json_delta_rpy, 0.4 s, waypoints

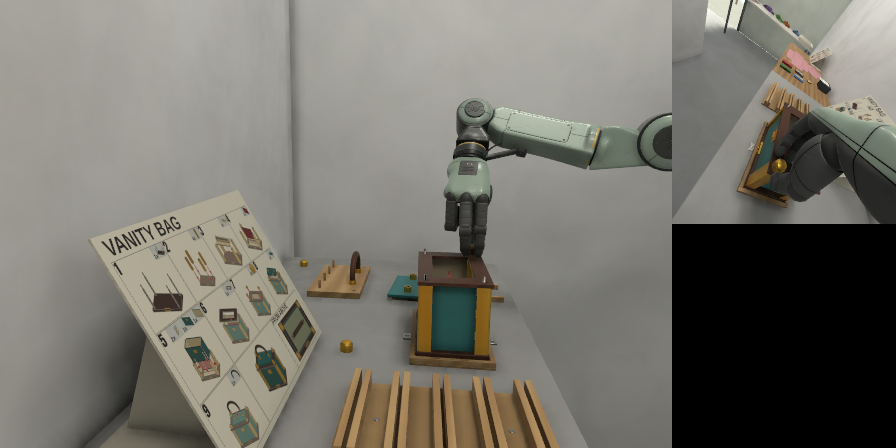R 673 -14 156, 0 0 -100, 15 99 0, 27, tips 20 33 148, 31 79 150, 8 79 150, -13 49 80. Base. Camera 746 968 373, 19 -97 -18, -98 -19 -1

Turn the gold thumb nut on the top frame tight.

{"arm": {"position": {"x": -0.3, "y": 0.7, "z": 1.0}, "rotation": {"roll": -0.1, "pitch": 0.2, "yaw": 25.6}, "grip": 0.24, "thumb": {"thumb_x": 0.2, "thumb_y": 0.1, "thumb_z": 0.0}, "index": {"index_x": 0.0, "index_y": -0.1, "index_z": 0.0}, "middle": {"middle_x": -0.2, "middle_y": 0.4, "middle_z": 0.2}, "ring": {"ring_x": 0.0, "ring_y": 0.0, "ring_z": -0.4}}}
